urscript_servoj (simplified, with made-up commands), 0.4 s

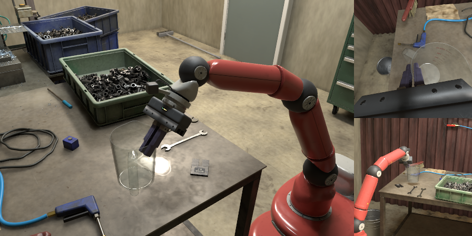R joints 17 23 -2 55 19 63 148, 698 -150 907, 68 6 -73, 16 -99 7, 7. Torso joints 194. Camera 1005 372 1359, -52 -68 -51, -80 60 2
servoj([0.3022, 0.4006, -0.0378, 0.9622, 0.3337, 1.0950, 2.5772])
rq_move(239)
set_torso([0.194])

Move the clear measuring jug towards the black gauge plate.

servoj([0.3042, 0.3719, -0.0406, 0.9691, 0.3335, 1.1167, 2.5797])
rq_move(255)
